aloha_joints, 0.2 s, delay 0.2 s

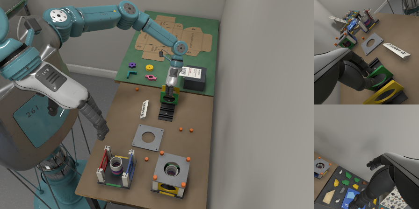R joints 120 31 -60 103 86 -115 68, 413 -138 592, 0 0 -100, 100 0 0, 96, tips 15 -12 123, 21 106 124, 4 106 125. L joints 68 67 -95 60 138 -64 -107, 417 463 90, 0 0 -100, -20 98 0, 14, tips 15 -32 124, 21 -60 125, 4 -61 125. Torso joints 389. Base. Camera 663 -356 997, -23 61 -76, 92 39 3
[1.188, 1.164, -1.661, 1.043, 2.407, -1.122, -1.862, 0.15, 0.015, -0.032, 0.124, 0.021, -0.060, 0.125, 0.004, -0.061, 0.125, 2.096, 0.548, -1.052, 1.794, 1.495, -2.011, 1.185, 1.00, 0.015, -0.012, 0.123, 0.021, 0.106, 0.124, 0.004, 0.106, 0.125, 0.389, 0.000, 0.000, 0.000]

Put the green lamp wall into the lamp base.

[1.180, 1.156, -1.659, 1.034, 2.409, -1.119, -1.868, 0.01, 0.015, -0.038, 0.124, 0.021, -0.053, 0.125, 0.004, -0.053, 0.125, 2.096, 0.548, -1.052, 1.794, 1.494, -2.011, 1.185, 1.00, 0.015, -0.012, 0.123, 0.021, 0.106, 0.124, 0.004, 0.106, 0.125, 0.389, 0.000, 0.000, 0.000]
